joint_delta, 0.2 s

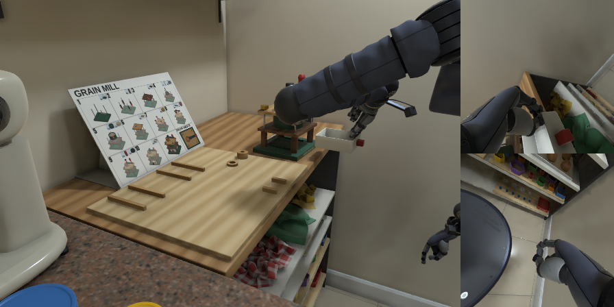R joints -24 12 -9 49 21 -10 -6, 96 -290 487, -37 0 -93, 93 0 -37, 0, tips 32 78 95, 29 110 121, 5 40 64, -10 37 59, -22 37 54. L joints 59 23 -94 130 15 -80 27, 376 -36 979, 45 17 -88, -33 94 1, 0, tips 16 -40 124, 25 -51 126, 8 -52 124, -10 -43 56, -22 -42 51. Torso joints 800. Camera -155 956 1308, 71 -61 -35, -65 -76 -1

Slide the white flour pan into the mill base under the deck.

R500500500500500500500500t501500500i500500500m500500500r500500500l500500500 L501505495492501516489500t506462479i493519491m497514491r500500500l500500500
